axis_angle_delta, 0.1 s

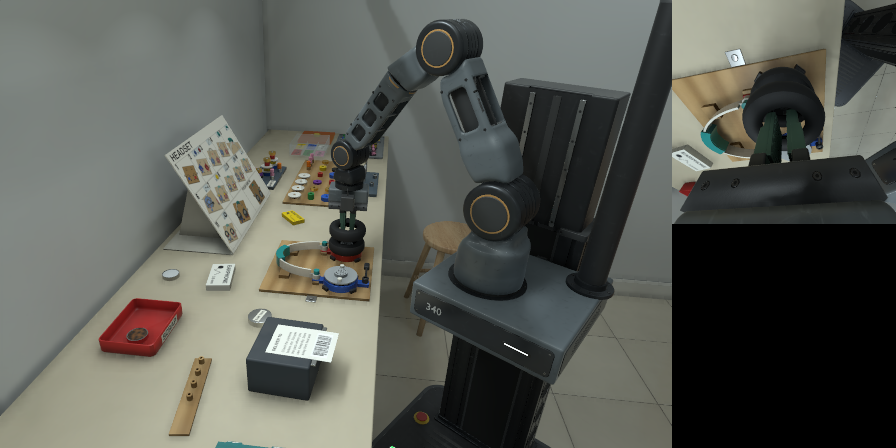R 69 -376 91, 0 1 -100, -58 81 1, 11. Base. Camera 898 312 621, -67 -59 -44, -67 74 3

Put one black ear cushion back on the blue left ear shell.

position: 4.3 3.0 0.0; rotation: 0.56 -0.83 0.05 0.2; gripper: 1.2
base: 0.0 0.0 0.0
